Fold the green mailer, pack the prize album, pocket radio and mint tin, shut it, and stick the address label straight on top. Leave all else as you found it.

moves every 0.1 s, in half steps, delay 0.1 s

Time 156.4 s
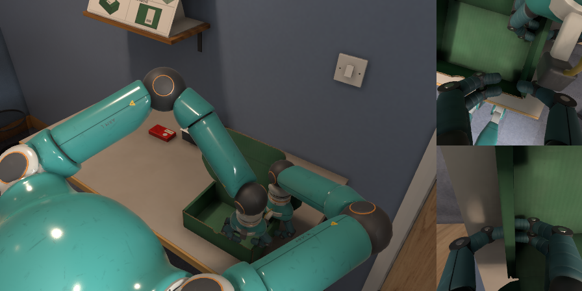C537 R543714425500600500419500558005t500490628i512512630m488512630e567628359 L521699409504596529593507464022t500520630i512480631m488481630e473596425

Ri500497499 Lm500496505
Rm500497499 Lt500512507
Lm500495506
Ri500498500 Lm500494506
Rm500498500 L500530504t500513506
L500522502
R502510498t500503499 L500510500m500493506
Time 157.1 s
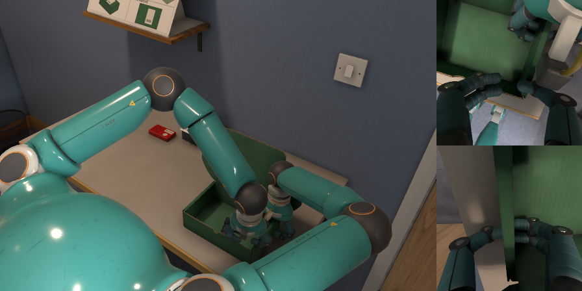C537 R542715425500600501419500558005t500490628i512512629m488512629e567628359 L521699409504596529593507464023t500521630i512480631m488482630e473596425

R502508498 L500498498m500492506
R500506498 L500488496t500511505m500492505
R500504498 L497484494t500508503m500494502
L497486494t500502500m500500498
